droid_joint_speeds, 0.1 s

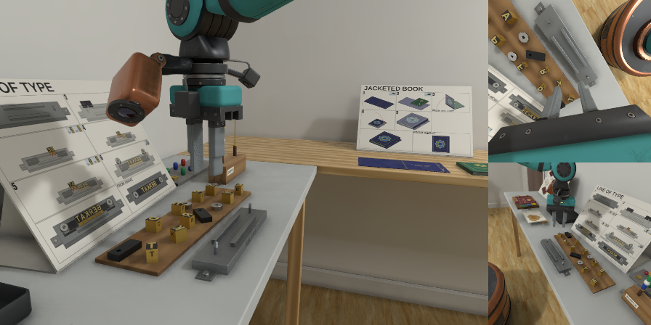R joints 20 -3 107 -1 76 -92, 589 -190 138, -1 -1 -100, -95 30 0, 32. Camera 330 274 262, 38 -90 -22, -92 -39 1

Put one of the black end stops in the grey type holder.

[-0.37, 0.27, -0.13, 0.00, -0.14, -0.30, 0.71]
